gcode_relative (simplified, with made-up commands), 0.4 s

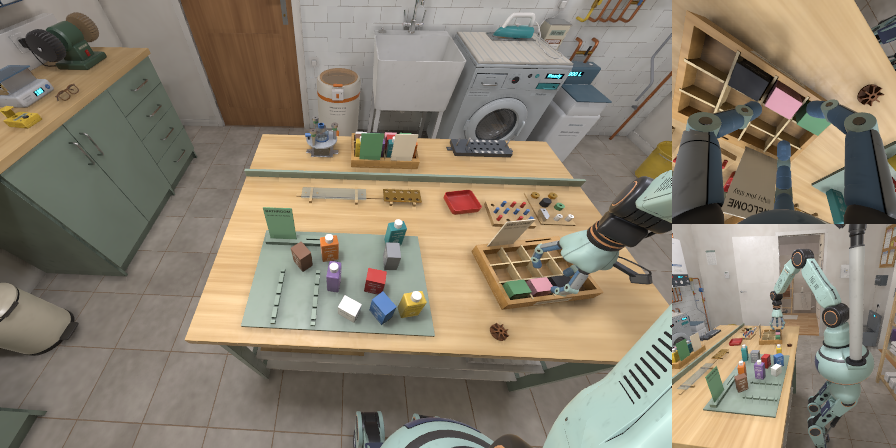R 373 -298 107, 1 -2 -100, -22 98 -2, 59, tips 0 -37 147, 33 19 147, -32 18 147. Base. Camera 47 213 683, 62 3 -78, 5 -100 0

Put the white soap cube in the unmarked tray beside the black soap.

G91 G1 X-15.2 Y93.1 Z16.7 A0.3 B0.2 C4.0 S59.1
